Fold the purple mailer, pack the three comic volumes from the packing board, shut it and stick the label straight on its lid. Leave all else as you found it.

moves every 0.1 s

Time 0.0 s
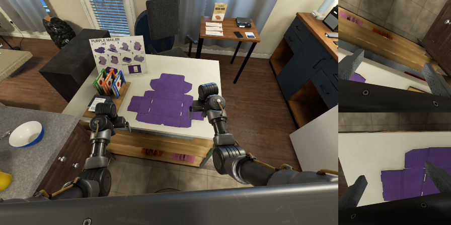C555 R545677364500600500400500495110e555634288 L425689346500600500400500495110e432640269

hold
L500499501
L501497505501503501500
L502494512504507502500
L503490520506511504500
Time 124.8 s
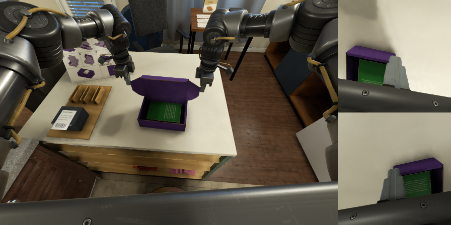C555 R539627369501600500486500401000e582535332 L449627381498600501513500599000e424541328

R484501485 L513501482
R482501486 L514502483e492493498
R481501488 L516502484e495492498
R480501490 L517501486e500494499
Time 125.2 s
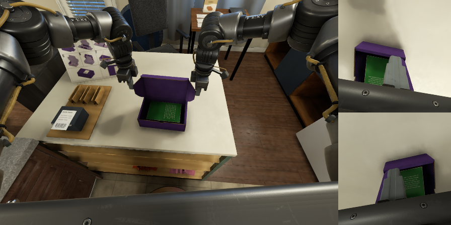C555 R532627363500600500487500401000e580534332 L454627374499600501514500599000e420538327

R480501493 L517500488
R481500495 L517500490
R483500497 L516500493
R486500499 L513500495
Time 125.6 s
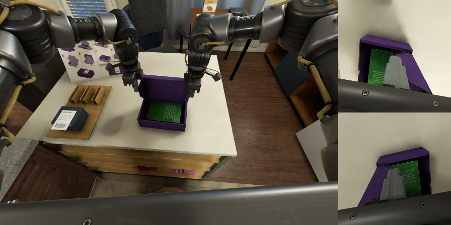C555 R525628361500600500487500401000e574535333 L460627370499600500514500599000e422538327

R491501497 L508502495
R495504493 L503504492
R497508487 L500508487
R497512483 L498511483
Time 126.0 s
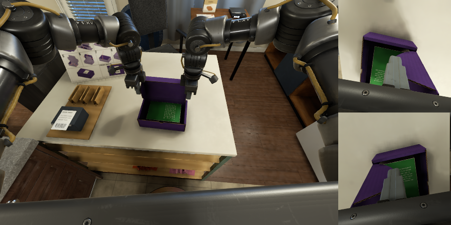C555 R522629358500600500487500401000e573536333 L462629366499600500514500599000e421539327

R498516481 L497516482
R498520481 L497520481
R498524483 L497524483
R498527485e498515502 L498526485
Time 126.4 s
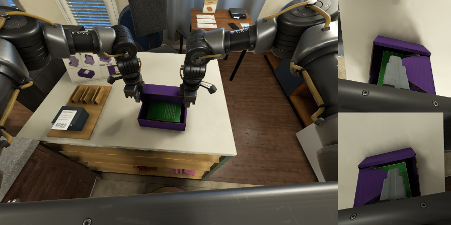C555 R521635351500600501487501401000e574541335 L461635359500600501514499599000e415543327

R499527485 L498526485
R498523482 L498523482
R499519480 L496520480
R500516482 L495517483
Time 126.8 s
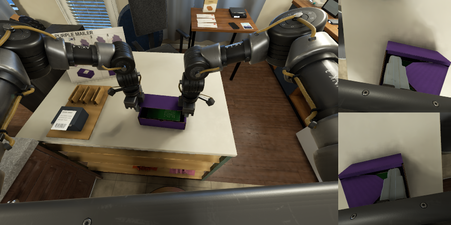C555 R520645343500600501487501401000e573547334 L460645351500600500514500599000e412549326

R508503487499500500540 L495512488
R519482493499500500540 L495506494
R521461500500500500540
R513450502500500500540e518462493
